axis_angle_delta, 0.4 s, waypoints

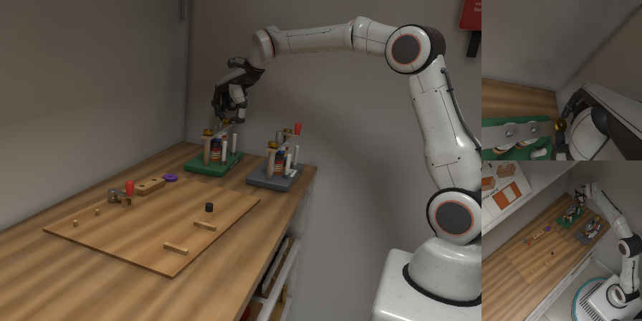R 743 -226 975, -1 -1 -100, 89 -45 0, 18, tips 22 39 155, 25 94 156, 9 62 96, -14 59 85, -31 56 77. Base. Camera 168 930 1276, 39 -87 -31, -90 -43 9

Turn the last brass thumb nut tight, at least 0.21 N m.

position: 0.2 0.0 0.1; rotation: 0.01 -0.01 1.00 28.4; gripper: 1.9; thumb: 0.1 0.0 0.0; index: -0.1 0.0 0.0; middle: 0.0 0.0 0.9; ring: -0.1 -0.1 0.9; little: 0.1 0.0 0.7
